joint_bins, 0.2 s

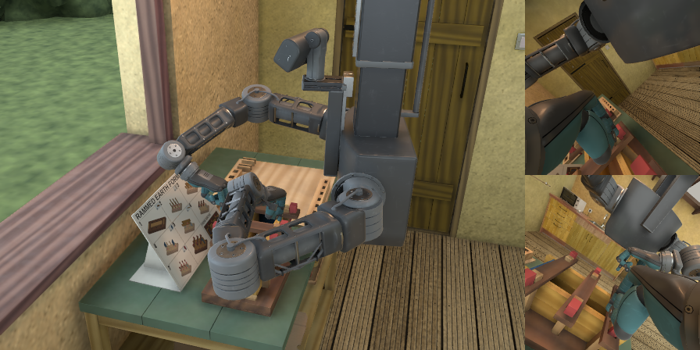R joints 99 23 -109 80 147 -100 -116, 424 -71 250, -24 4 -97, -95 19 24, 0, tips 21 44 80, 17 47 124, 6 43 75, -10 40 67. L joints 84 42 -91 132 112 -45 -39, 247 -36 250, -11 -22 -97, 43 87 -25, 0, tips 21 -44 80, 17 -48 125, 6 -43 75, -10 -40 66. Torso joints 397. Base. Camera 146 1328 1104, 10 -88 -46, -99 -11 0

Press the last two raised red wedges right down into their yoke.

127 109 127 111 134 129 129 0 128 128 128 128 128 128 128 128 128 128 128 128 125 151 131 133 142 118 107 0 128 128 128 128 128 128 128 128 128 128 128 128 128 128 128 128
